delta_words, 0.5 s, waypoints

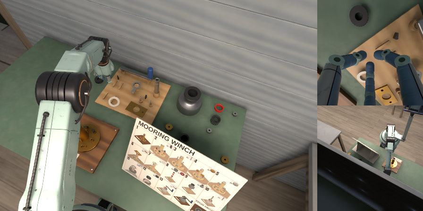R -249 771 625, -10 98 14, 99 10 3, 17, tips 0 -16 146, 15 8 147, -14 8 147. Base. Camera 867, 3 86 51, 100 -4 0

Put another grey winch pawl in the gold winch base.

R right 48 down 26 away 57 tipaway 5 cw 2 tipright 1t500500500i500500500m500500500 B500500500
